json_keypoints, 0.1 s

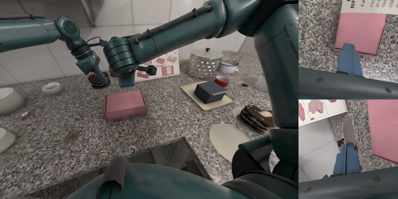R 503 -25 208, 79 -1 -61, -61 0 -79, 0. L 551 74 167, -1 -30 -95, -100 2 1, 0. Base. Head -15 42. Camera 110 -22 413, 72 -19 -67, -26 -97 0
{"right": {"points": [407.5, -23.5, 280.8, 508.7, -25.4, 215.5, 496.5, -25.3, 199.7]}, "left": {"points": [552.5, 110.0, 281.6, 541.1, 73.8, 167.3, 561.1, 73.4, 167.2]}, "base": [0.0, 0.0, 0.000], "head": [-0.264, 0.734]}

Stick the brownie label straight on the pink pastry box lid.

{"right": {"points": [407.1, -1.5, 243.1, 510.9, -3.3, 182.1, 499.3, -3.2, 165.7]}, "left": {"points": [552.5, 109.9, 281.3, 541.1, 73.7, 167.0, 561.1, 73.3, 166.9]}, "base": [0.0, -0.1, 0.000], "head": [-0.266, 0.733]}
